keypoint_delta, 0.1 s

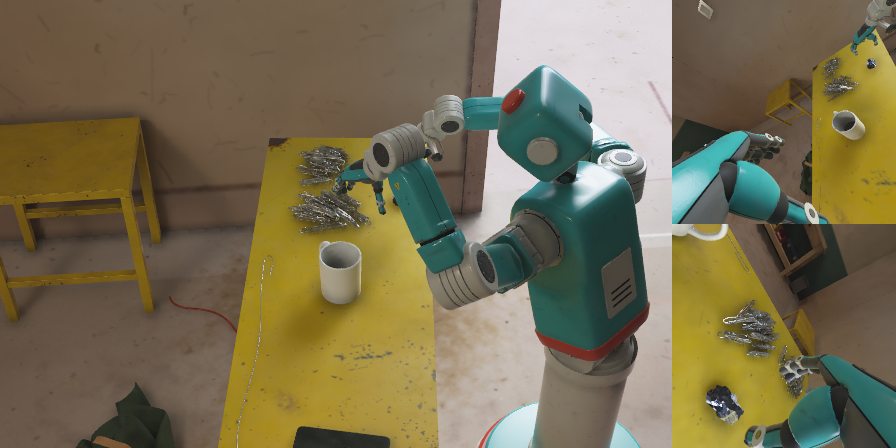R 109 1234 1626, -5 99 15, -99 -7 15, 51, tips 10 0 82, 15 62 83, 4 62 83, -6 26 44, -14 26 39. L 21 960 1179, 0 100 0, 67 0 -74, 63, tips 10 8 81, 14 -69 82, 3 -70 83, -8 -70 80, -19 -69 68. Camera 1857, -2 65 76, 100 2 0

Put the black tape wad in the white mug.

R501522500504499500495499500t500500500i500500500m500501500r500500500l500500500 L500500500
